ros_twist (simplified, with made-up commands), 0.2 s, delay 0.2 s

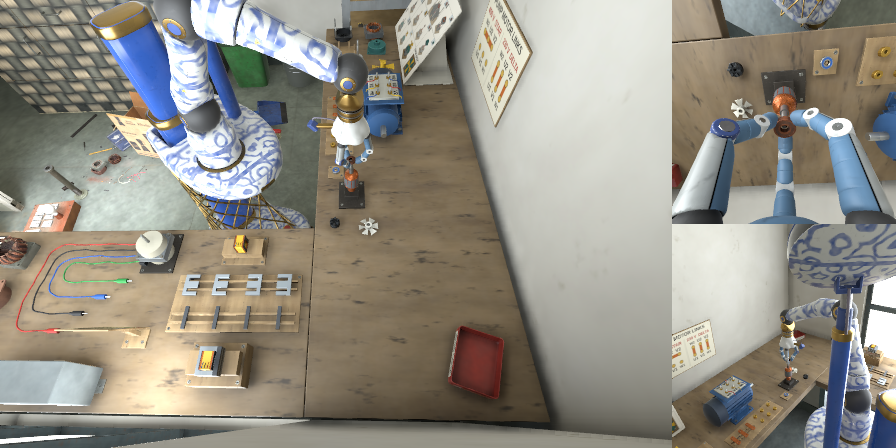R 470 175 165, 0 -1 -100, -12 99 0, 18, tips 0 -16 145, 16 7 146, -14 10 145. Base. Camera 860 -262 812, -38 35 -86, 74 67 -5

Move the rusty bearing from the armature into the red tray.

twist: {linear: {x: 0.166, y: -0.074, z: 0.064}, angular: {x: 0.02, y: -0.29, z: -0.09}}
gripper: {position: 0.004}
thumb: {thumb_x: 0.000, thumb_y: -0.031, thumb_z: 0.025}
index: {index_x: 0.041, index_y: 0.021, index_z: 0.036}
middle: {middle_x: -0.037, middle_y: 0.020, middle_z: 0.032}
cmd_vel: {linear: {x: 0.000, y: 0.000}, angular: {z: 0.00}}
